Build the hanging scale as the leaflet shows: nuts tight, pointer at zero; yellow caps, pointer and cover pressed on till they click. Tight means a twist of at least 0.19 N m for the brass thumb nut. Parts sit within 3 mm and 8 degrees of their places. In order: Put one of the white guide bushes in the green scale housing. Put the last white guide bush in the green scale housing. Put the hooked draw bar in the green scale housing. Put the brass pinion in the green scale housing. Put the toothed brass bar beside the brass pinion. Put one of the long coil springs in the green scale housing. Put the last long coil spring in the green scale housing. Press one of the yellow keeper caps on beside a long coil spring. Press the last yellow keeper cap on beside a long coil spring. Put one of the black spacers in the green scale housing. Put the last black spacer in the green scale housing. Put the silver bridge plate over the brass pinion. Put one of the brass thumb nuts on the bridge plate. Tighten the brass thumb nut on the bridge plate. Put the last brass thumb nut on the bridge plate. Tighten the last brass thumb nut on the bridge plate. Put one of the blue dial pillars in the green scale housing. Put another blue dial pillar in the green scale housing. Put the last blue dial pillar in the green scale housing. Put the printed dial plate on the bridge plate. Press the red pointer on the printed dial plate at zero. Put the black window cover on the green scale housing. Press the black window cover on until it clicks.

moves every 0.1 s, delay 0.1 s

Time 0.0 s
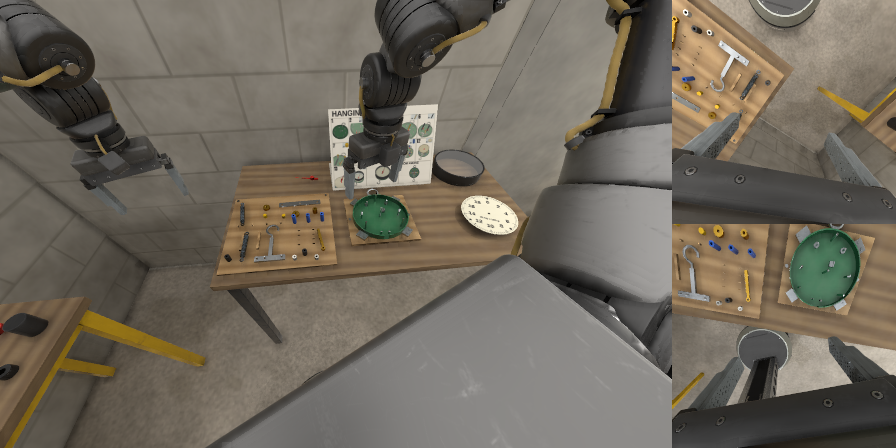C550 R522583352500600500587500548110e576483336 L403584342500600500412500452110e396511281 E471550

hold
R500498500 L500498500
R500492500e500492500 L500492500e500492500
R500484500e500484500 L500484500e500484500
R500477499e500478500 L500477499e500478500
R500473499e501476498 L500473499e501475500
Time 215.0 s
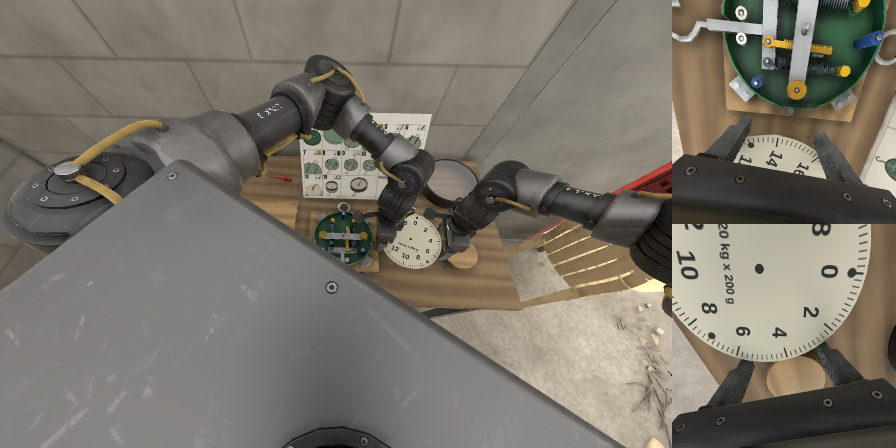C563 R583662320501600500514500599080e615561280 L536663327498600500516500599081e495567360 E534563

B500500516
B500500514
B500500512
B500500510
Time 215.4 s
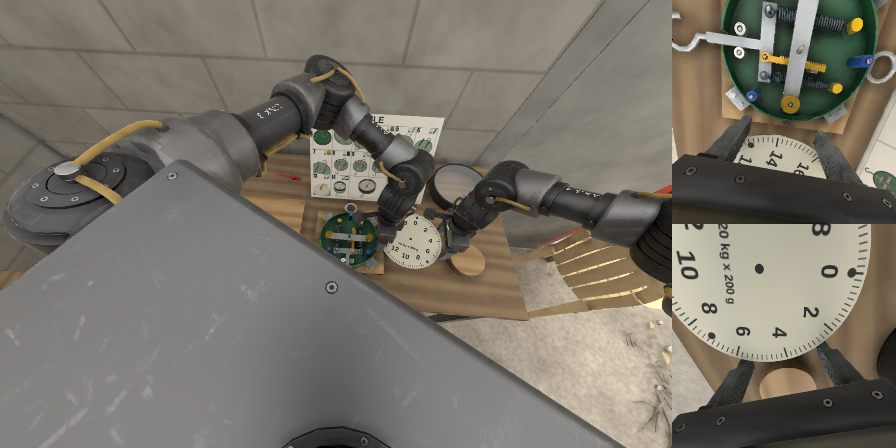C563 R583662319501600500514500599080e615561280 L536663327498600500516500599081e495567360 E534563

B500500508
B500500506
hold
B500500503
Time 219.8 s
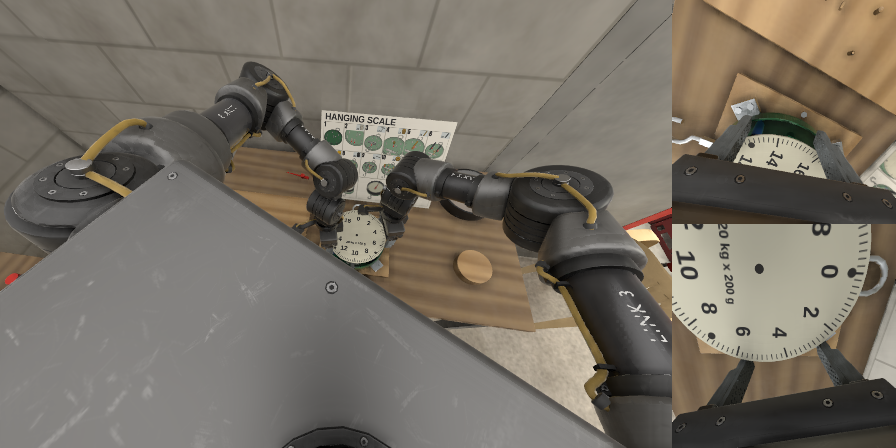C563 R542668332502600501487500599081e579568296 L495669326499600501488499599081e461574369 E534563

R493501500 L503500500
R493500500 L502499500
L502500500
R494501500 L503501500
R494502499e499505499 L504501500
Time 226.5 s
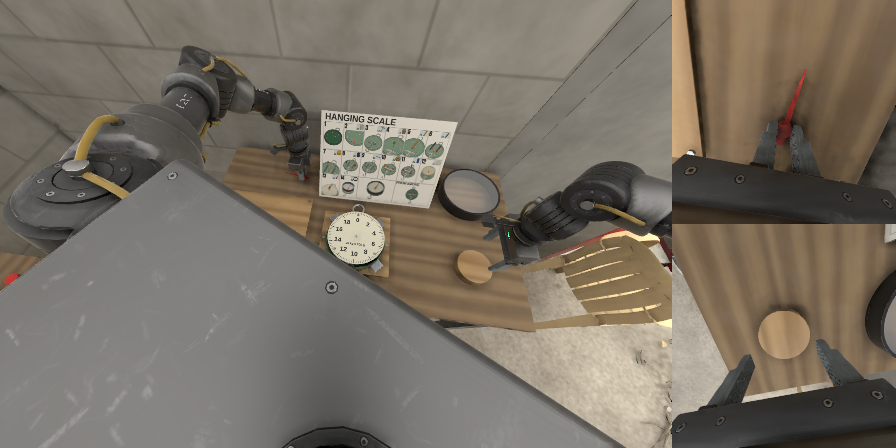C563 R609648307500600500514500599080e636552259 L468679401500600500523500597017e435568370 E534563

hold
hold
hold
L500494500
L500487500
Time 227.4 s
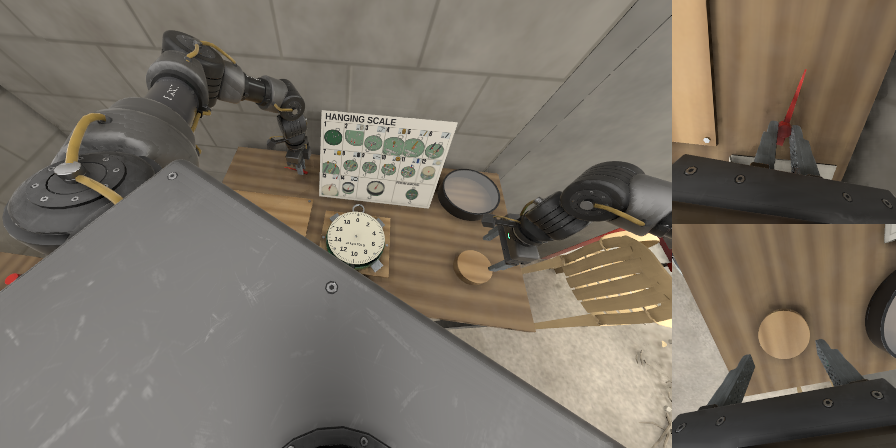C563 R609648307500600500514500599080e636552259 L468669401500600500524500597017e431562371 E534563

L484467477500513500500
L487483470499517500500
L498494466499519500500
L510497465499519500500
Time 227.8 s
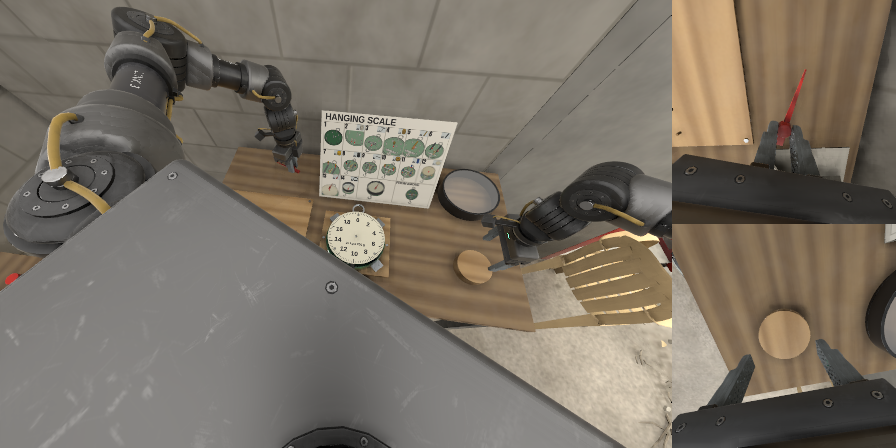C563 R609648307500600500514500599080e636552260 L462658391500600501542499591017e419553369 E534563

L520498465500520501500e507496503
L526498464500520501500e516497506
L531499464500519500500e522501507
L533500463499519500500e529503508
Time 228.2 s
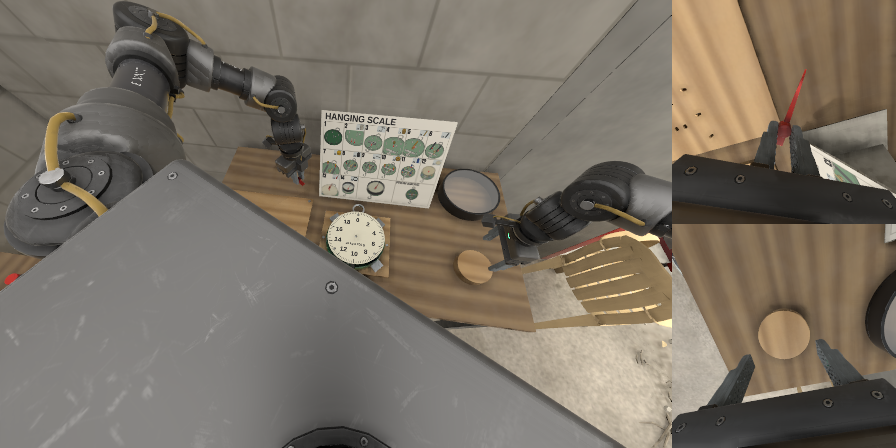C563 R609648307500600500514500599080e636552259 L470657377500600501565500576017e420552369 E534563

R499500500 L534500464499519500500
L535500465500519500500
L537500464500520500500
L536500464499520500500
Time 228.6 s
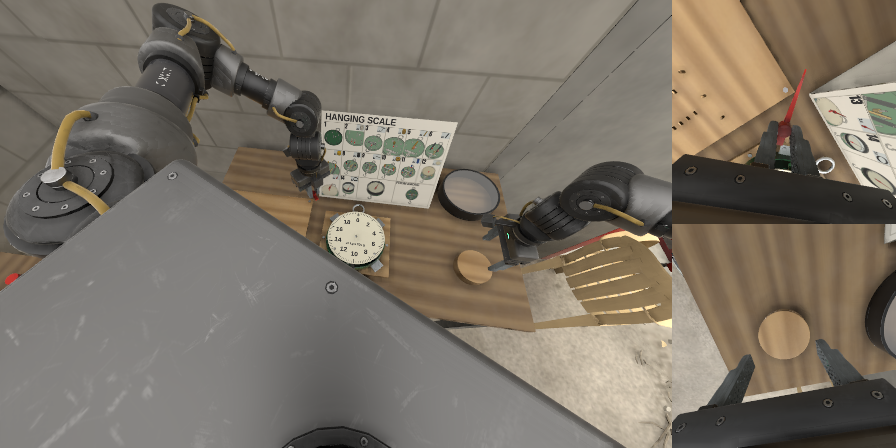C563 R609648307500600500514500599080e636552259 L484657362500600501583500556017e433553372 E534563

R501500499 L536499464499519500500e546502504
L536500464500519500500
L536500464500520500500
L536500465500519500500
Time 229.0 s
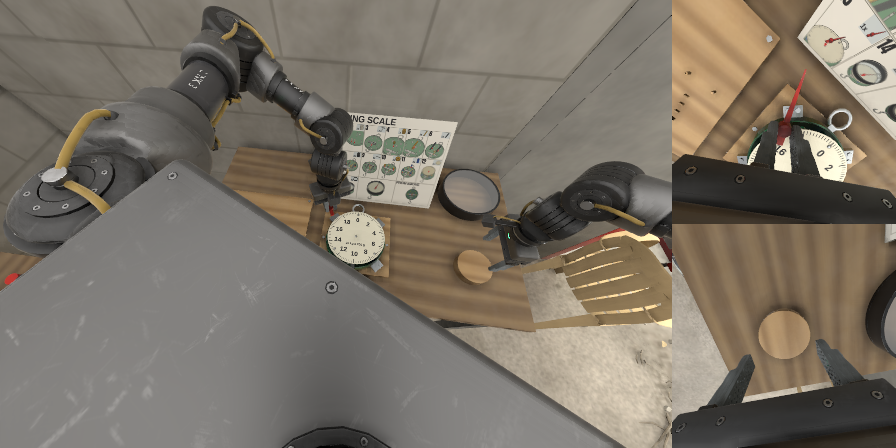C563 R609648307500600500514500599080e636552259 L499657348500600500595500531017e452555374 E534563

L536500464500519499500
L535501465500519499500
L530505469500517500500e546506488
L524508476500513500500
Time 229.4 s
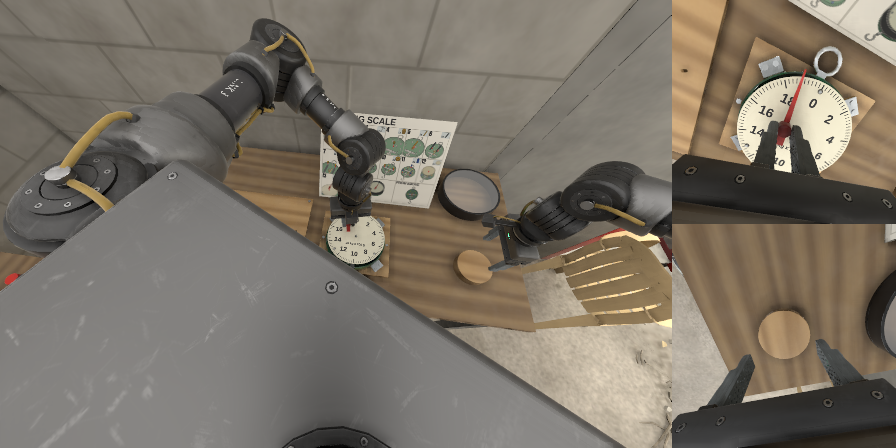C563 R609648307500600500514500599080e636552259 L513657333501600500600499505017e472558371 E534563

L514509486500507500500
L505508495
hold
hold
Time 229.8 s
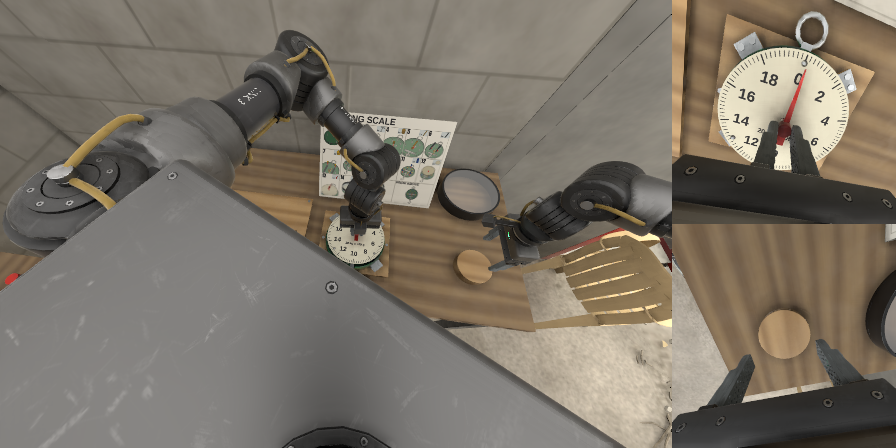C563 R609648307500600500514500599080e635552259 L518661329500600500600500496017e482561367 E534563

hold
L500500499500501500500
hold
L500500500
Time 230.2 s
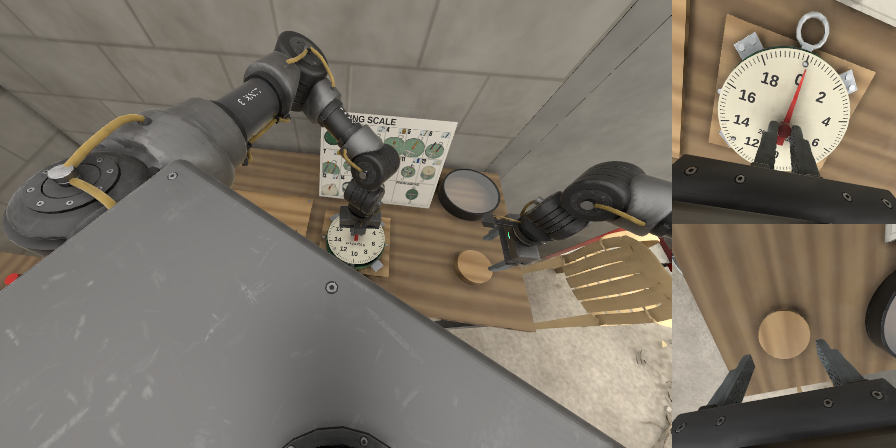C563 R609648307500600500514500599080e636552259 L518661329500600500600500495017e482561367 E534563

hold
L500501500
L500505498
L500506497
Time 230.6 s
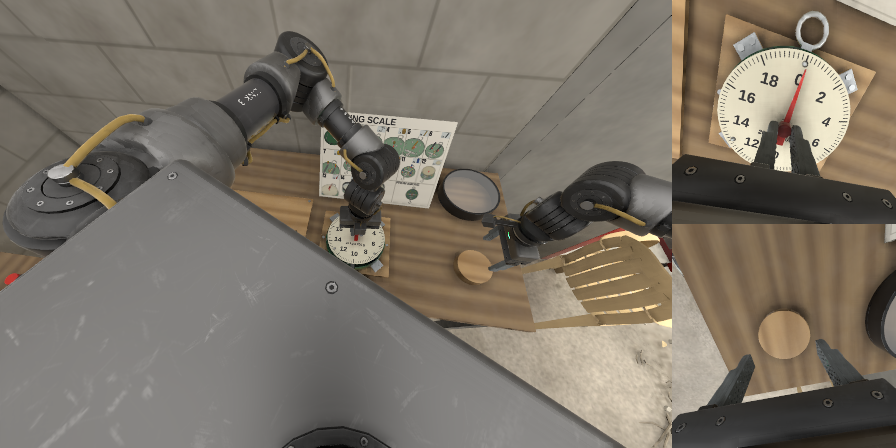C563 R609648307500600500514500599080e636552259 L518661328500600500600500495017e482561367 E534563

L500505498500501500500
L500504500
L499505500
L499505500
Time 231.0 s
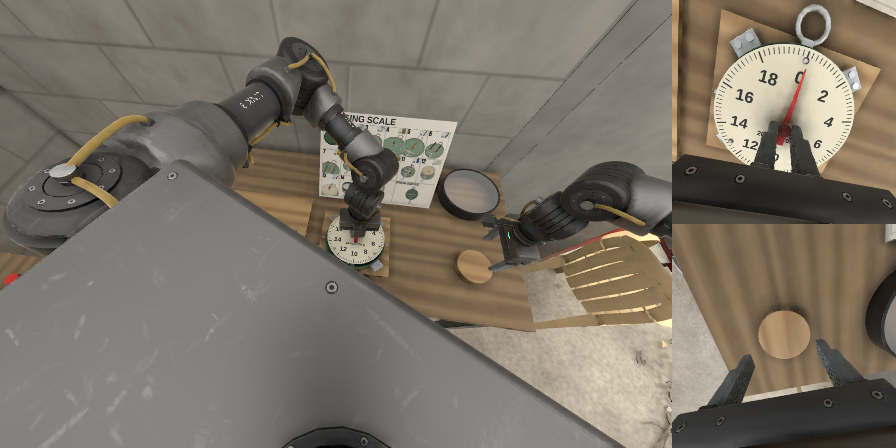C563 R609648307500600500514500599080e636552259 L518663328500600500600500494017e483563367 E534563

L499506500
L499507500
hold
hold
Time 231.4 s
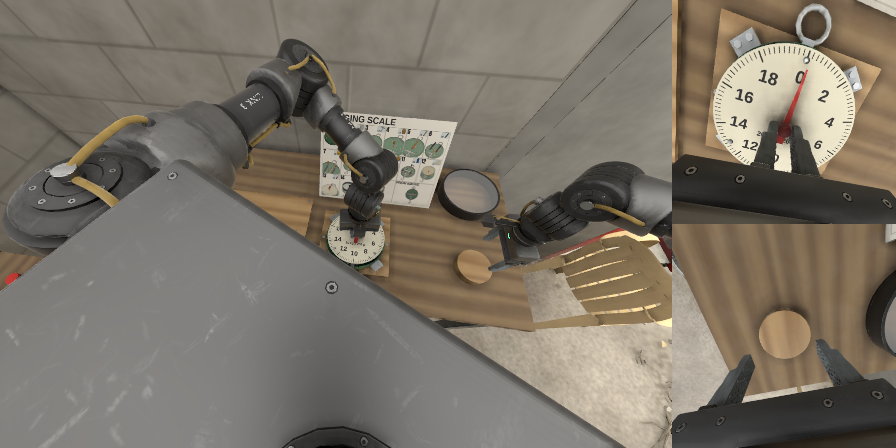C563 R609648307500600500514500599080e636552260 L518664328501600501600500494017e483564367 E534563

hold
L499501501
L499496501
L500495501
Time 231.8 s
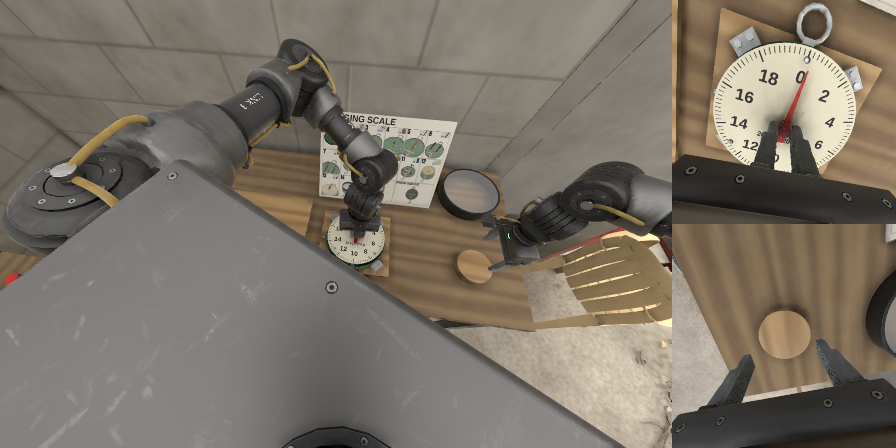C563 R609648307500600500514500599080e636552260 L518664328500600500600500494017e482564367 E534563

hold
L500498499
hold
hold
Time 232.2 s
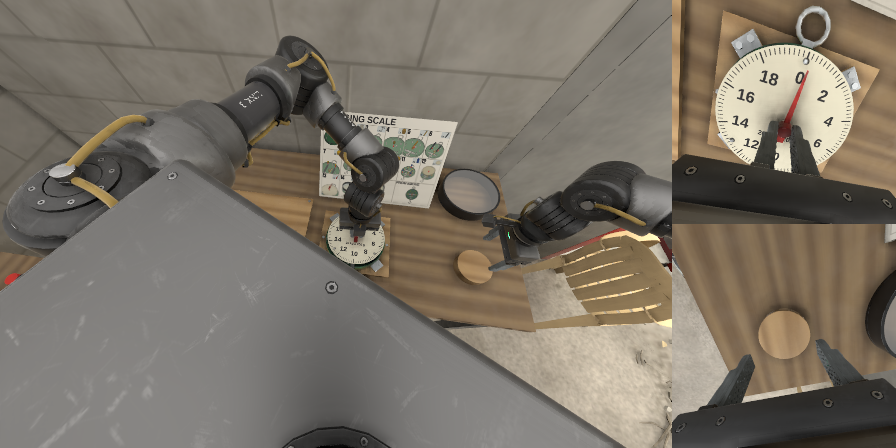C563 R609647307500600500514500599080e636552259 L518662328500600500600500494017e482563367 E534563

hold
hold
L500500500
L500500500
hold
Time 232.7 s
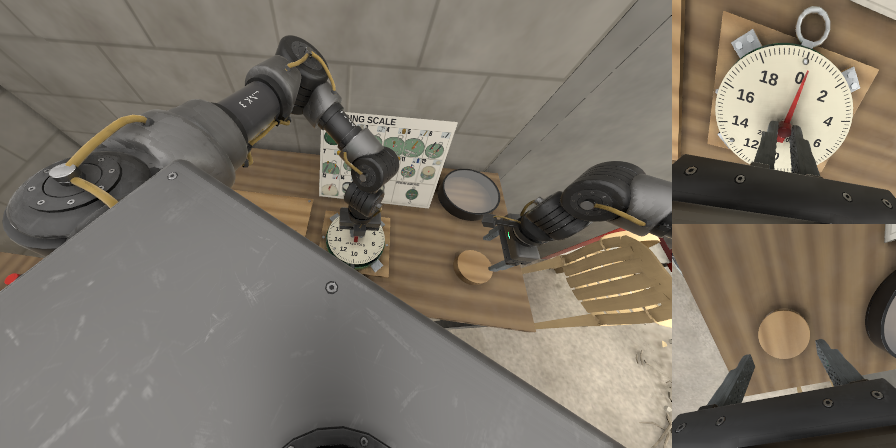C563 R609648307500600500514500599080e636552259 L518662328500600500600500494017e482563367 E534563

hold
L500500501500497500500
L500501501500495500500
L500502501500496500500
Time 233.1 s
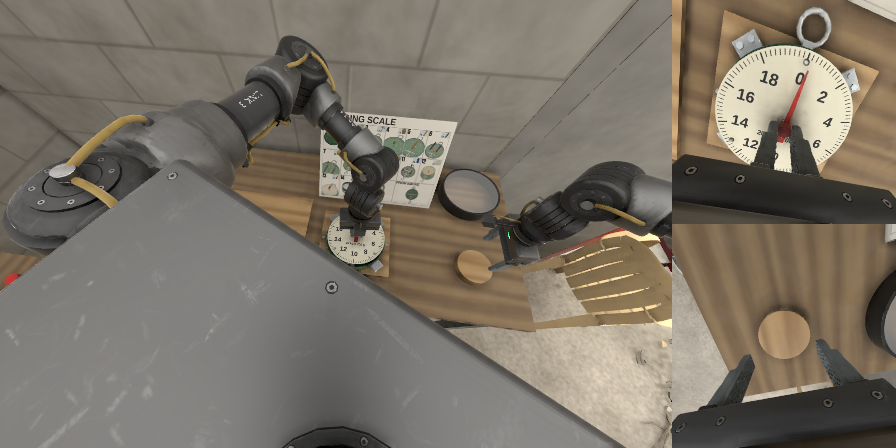C563 R609648307500600500514500599080e636552259 L518662328500600500600500497017e482563367 E534563

L500503500500498500500
L500503500
L500504500
L500505500
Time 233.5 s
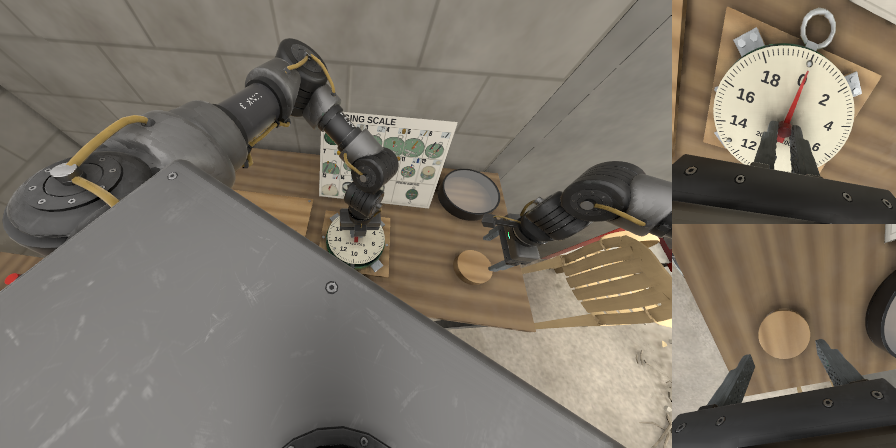C563 R609648307500600500514500599080e636552259 L518664328500600500600500500017e482564367 E534563

L500507500
hold
hold
hold
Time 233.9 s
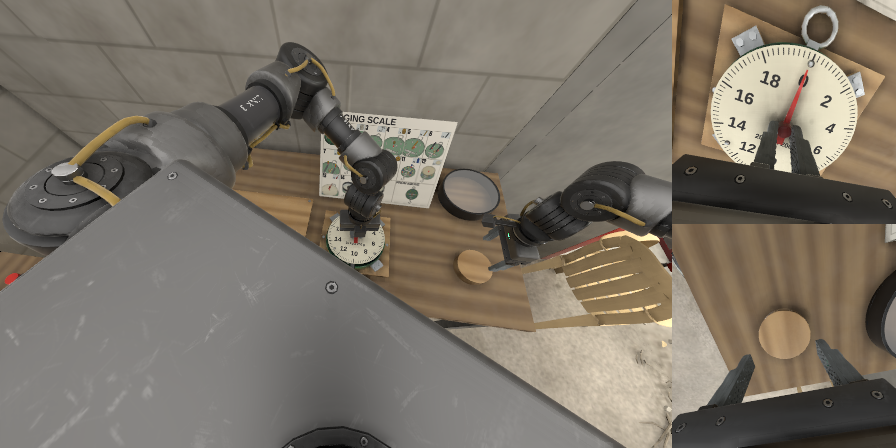C563 R609648307500600500514500599080e636552259 L518665328500600500600500500017e482565367 E534563

hold
L500504500
L500507500
L500508500
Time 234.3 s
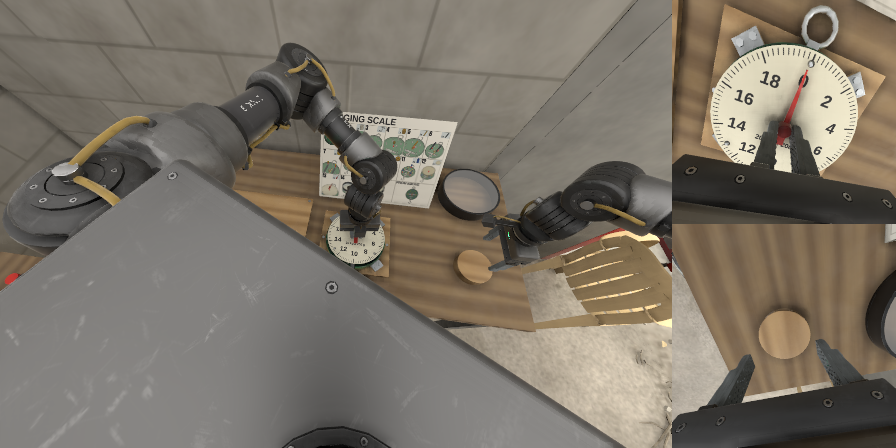C563 R609647307500600500514500599080e636552260 L518665329500600500600500500017e482565367 E534563

L501509500
hold
L501509500
hold
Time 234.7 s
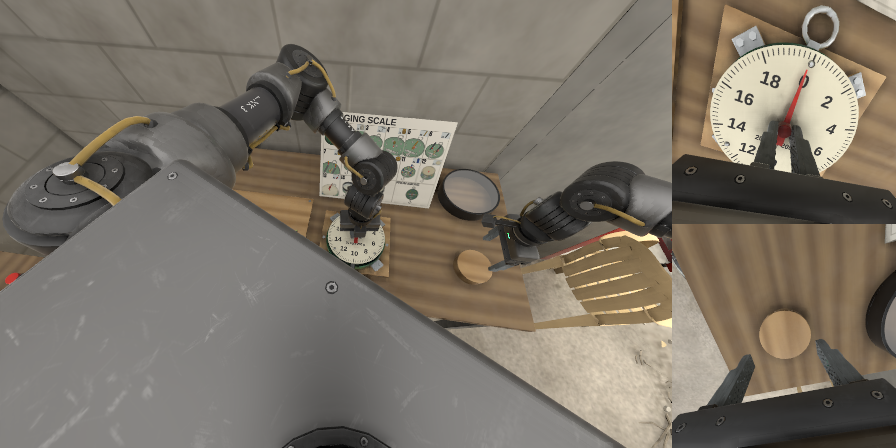C563 R609648307500600500514500599080e636552260 L518666329500600501600500500017e482566367 E534563

hold
L501504500
L501499500
L501498500
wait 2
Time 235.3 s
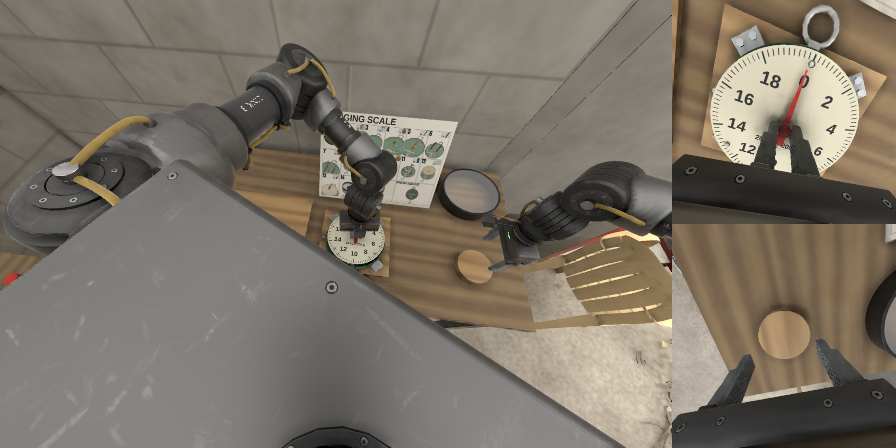C563 R609647307500600500514500599080e636552259 L518665328500600500600500500017e482565366 E534563

R495501497 L501498500500500500510
R489503495 L501497500500500500505
R486505494500499500500 L501494500
R486505493 L499490499500499499500e500490502
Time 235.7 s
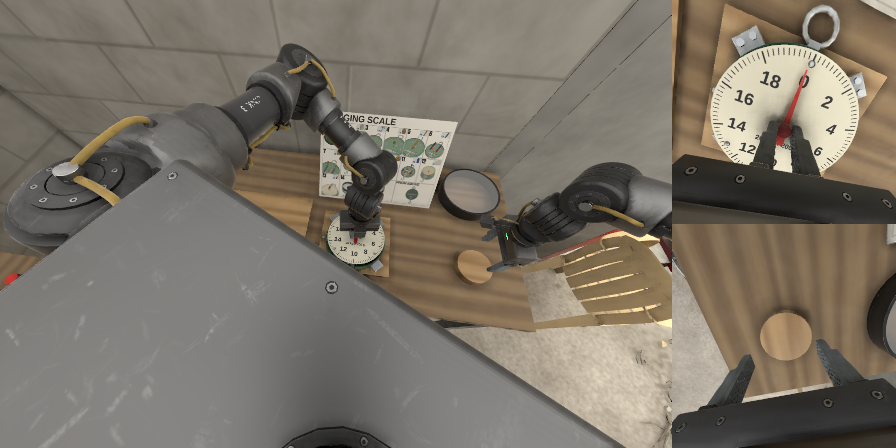C563 R607648306500600500514500599080e636552259 L518665328500600500600500500022e482565367 E534563

R482505491500498500500 L495483495500494499500
R479506490500498500500 L491476490500489500500
R477507489500498500500 L488479486500485500500
R478507489500498500500 L487487485500483500500
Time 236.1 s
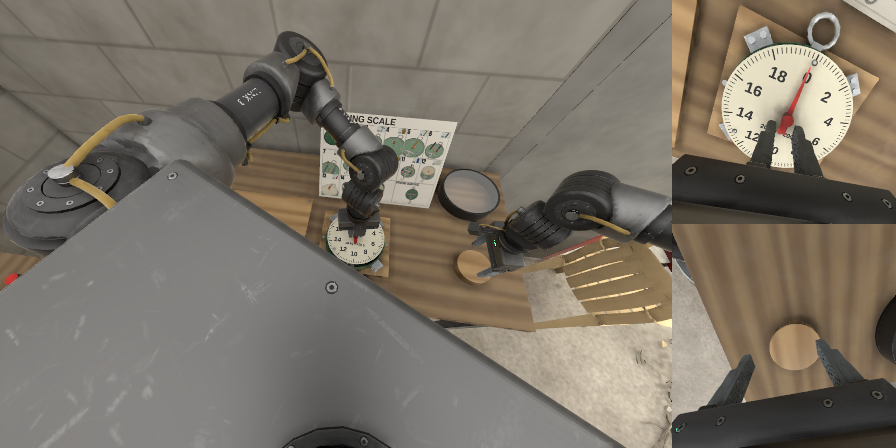C563 R600650303500600500511500599080e635555261 L516659326501600500600499507022e482560368 E534563

R480506490e495504506 L487494484500483500500
R483505492 L487496484500482501500
R485504493500499501500 L487497484500482501500
R487504493 L487497485500484500500
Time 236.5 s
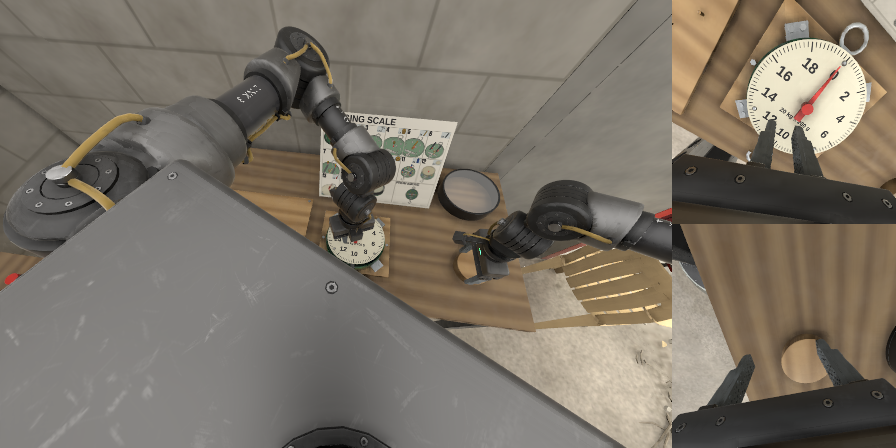C563 R592653299500600500510500600080e633557263 L511655320501600501595499531022e483560367 E534563

R492502495500499500500 L492498490500490500500
L497499496
hold
hold
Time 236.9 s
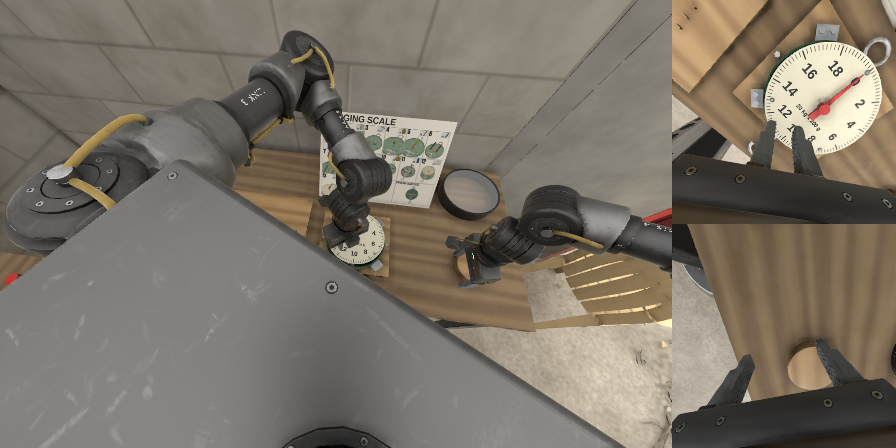C563 R589654297500600500509500600080e632558264 L508654316500600501589499545022e485561367 E534563

hold
hold
B500500498
B500500492
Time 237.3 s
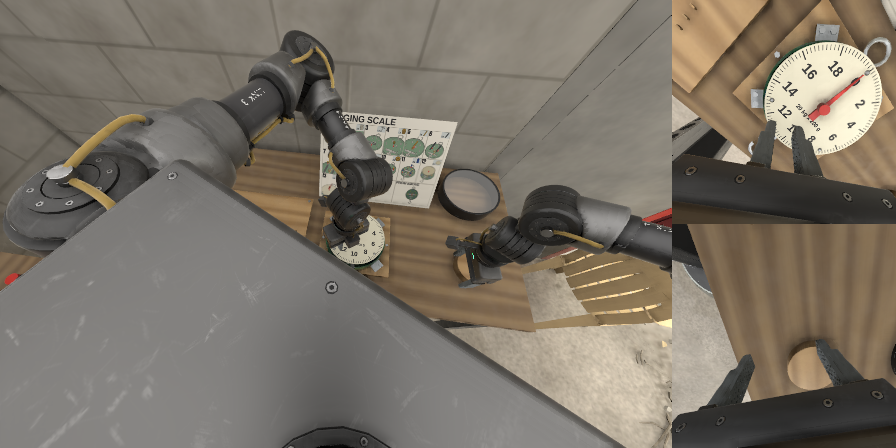C563 R589654297500600500508500600080e632558264 L508654316500600501589500545022e485561366 E534563

B500500483
B500500472
R501501499 B500500463
R501501498 B500500454
